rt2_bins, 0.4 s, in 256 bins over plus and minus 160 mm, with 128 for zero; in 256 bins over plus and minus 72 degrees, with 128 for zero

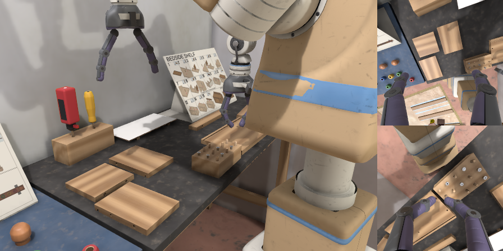R 308 -50 123, 0 0 -100, 50 87 0, 16, tips 0 -17 146, 0 16 146. L 400 253 302, 0 0 -100, 0 -100 0, 126, tips 0 75 146, 0 -74 147. Base. Camera -224 607 430, 70 -61 -36, -66 -75 0

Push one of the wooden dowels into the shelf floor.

0 128 128 119 128 128 128 222 128 128 128 128 128 128 128 127 128 128 128 128 0 128 128 128 128 128 128 128 128 128
